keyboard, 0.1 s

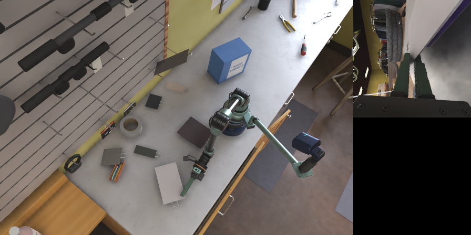R 111 1410 419, -53 27 -81, 14 96 22, 8. Camera 1448, 5 86 51, 100 -6 0

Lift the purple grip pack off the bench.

> r4 x8
